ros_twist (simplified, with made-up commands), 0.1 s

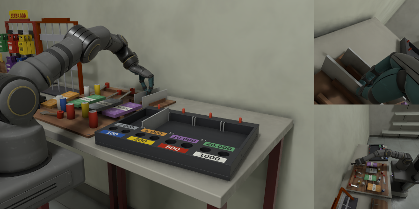R 629 68 44, 16 0 -99, 6 -100 2, 0, tips 12 34 104, 17 44 105, 1 44 105. Base. Camera -228 -644 324, 76 59 -29, 61 -79 -1

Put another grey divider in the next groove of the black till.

twist: {linear: {x: -0.011, y: -0.018, z: 0.145}, angular: {x: 0.00, y: 0.00, z: 0.00}}
gripper: {position: 0.000}
thumb: {thumb_x: 0.000, thumb_y: 0.000, thumb_z: 0.000}
index: {index_x: 0.000, index_y: 0.000, index_z: 0.000}
middle: {middle_x: 0.000, middle_y: 0.000, middle_z: 0.000}
cmd_vel: {linear: {x: 0.000, y: 0.000}, angular: {z: 0.00}}
